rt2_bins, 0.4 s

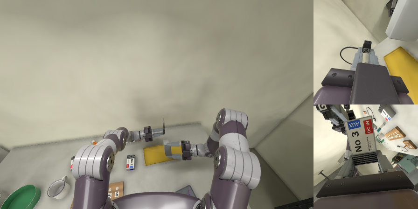R 368 -80 269, 11 97 -20, -60 -9 -80, 60. L 523 -43 238, 19 -98 -2, -58 -10 -81, 21. Base. Camera 29 -2 916, 76 -1 -65, -1 -100 0

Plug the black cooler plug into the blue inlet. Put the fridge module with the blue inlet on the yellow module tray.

0 128 128 128 128 128 128 121 104 123 104 147 131 152 255 128 128 128
